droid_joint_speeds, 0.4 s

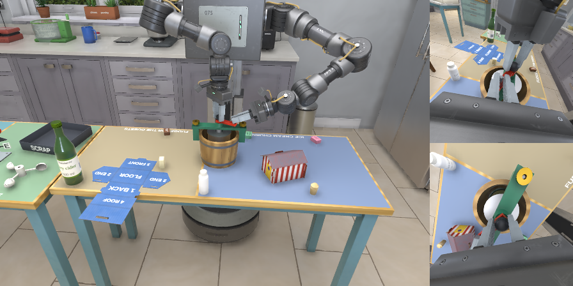R joints 98 -5 -110 98 -69 5 61, 442 18 205, 0 0 -100, -75 -66 1, 28. L joints 73 48 -116 112 5 11 -121, 459 84 206, 14 -93 -34, -99 -14 -1, 9. Torso joints 851. Base. Camera 1457 125 702, -85 -10 -52, -12 99 1

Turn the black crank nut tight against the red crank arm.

[0.01, 0.00, -0.01, 0.01, 0.01, -0.01, 1.10, 0.83, 0.00, 0.00, 0.00, 0.00, 0.00, 0.00, 0.01, 0.92, -0.002, 0.000, 0.000, 0.000]
